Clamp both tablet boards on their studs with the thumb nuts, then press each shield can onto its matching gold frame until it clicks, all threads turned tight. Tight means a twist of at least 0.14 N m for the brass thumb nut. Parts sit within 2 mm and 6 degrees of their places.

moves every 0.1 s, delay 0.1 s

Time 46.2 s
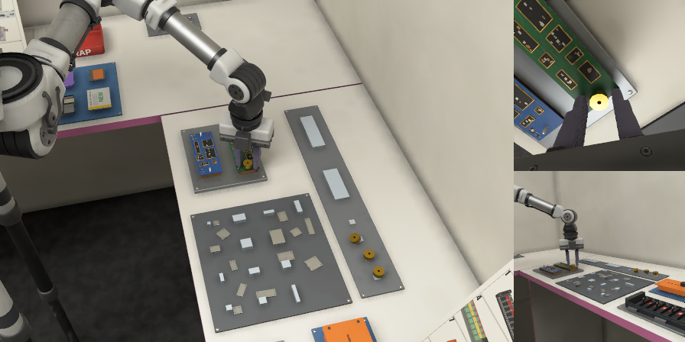C547 R489749486500600500599500486030e415653523

R500500500500446500500
R500500500500465500500
R500500500500486500500
hold
hold
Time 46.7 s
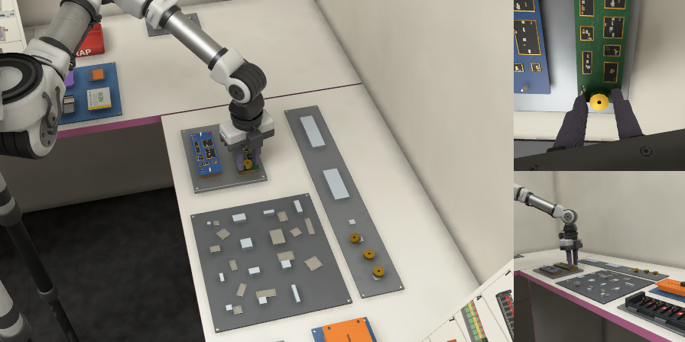C547 R489749486500600500588500547030e416651522

R500500500500500500470
hold
hold
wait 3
R500500500500502500500
R500500500500513500500
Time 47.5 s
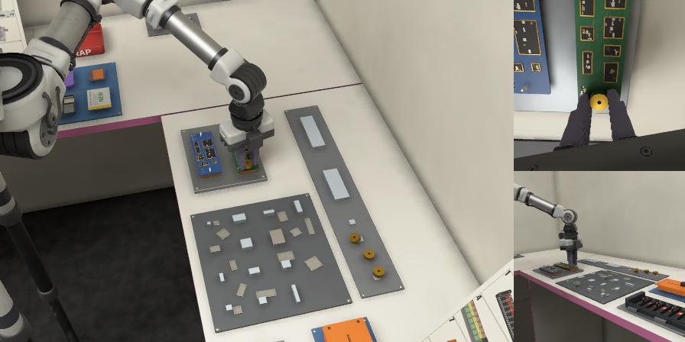C547 R489749486500600500588500547021e416651522

R500500500500525500500
R500500500500540500500
R500500500500551500500
R500500500500557500500
R500499500500558500500
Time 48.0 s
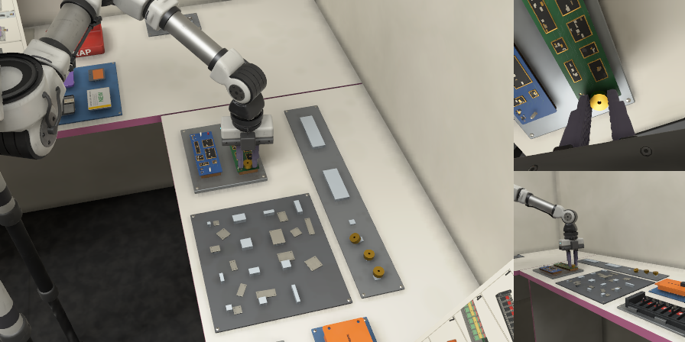C547 R489749486500600500600500496021e415652523

R500499500500558500500
R500499500500558500500
R500499500500558500500
R500499500499558500500
R500499500499558500500
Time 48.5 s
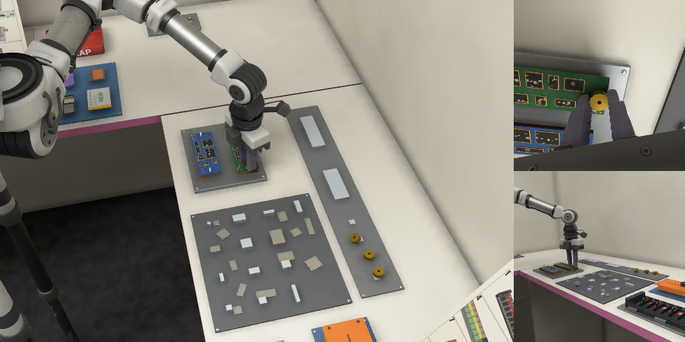C547 R489749486500600500537500407021e414656524

R500499500499558500500
R500499500500558499500
R500499500499558499500
R500499500500558500500
R500499500500558500500
